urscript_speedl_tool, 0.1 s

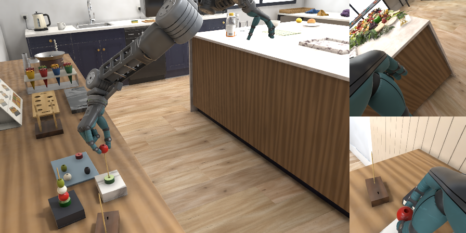R -244 463 815, 33 91 -24, -58 0 -82, 12, tips 16 28 124, 15 64 125, 7 45 62, -10 43 56. L 397 253 1451, 0 100 0, -99 0 -17, 96, tips 15 12 123, 21 -106 124, 4 -106 125, -13 -107 122. Base. Camera 632, -2 41 91, 100 4 0

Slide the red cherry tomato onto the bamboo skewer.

speedl(in_tool([-0.038, -0.008, 0.085, 0.00, 0.00, 0.00]), a=5) # right
rq_move(255) # right
set_thumb([0.000, 0.000, 0.000]) # right
set_index([0.000, 0.000, 0.000]) # right
set_middle([0.000, 0.000, 0.000]) # right
set_ring([0.000, 0.000, 0.000]) # right
speedl(in_tool([0.000, 0.000, 0.000, 0.00, 0.00, 0.00]), a=5) # left
rq_move(0) # left
set_thumb([0.000, 0.000, 0.000]) # left
set_index([0.000, 0.000, 0.000]) # left
set_middle([0.000, 0.000, 0.000]) # left
set_ring([0.000, 0.000, 0.000]) # left
set_base([0.000, 0.000, 0.00])
